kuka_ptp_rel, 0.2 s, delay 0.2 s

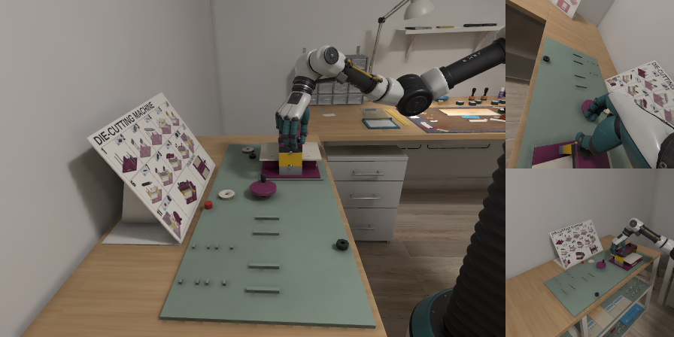R joints 46 33 71 49 -89 -34, 590 -429 141, -1 0 -100, 88 47 -1, 31, tips 22 23 124, 24 69 125, 7 69 125, -10 40 66, -22 39 59. Torso joints 347. Base. Camera 1035 250 455, -37 -82 -44, -90 43 -4

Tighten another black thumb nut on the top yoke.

PTP_REL {A1 -1.17, A2 2.15, A3 0.92, A4 2.21, A5 -0.19, A6 -0.32}
GRIP(27.3)
SET_thumb({thumb_x 0.3, thumb_y -3.3, thumb_z 1.3})
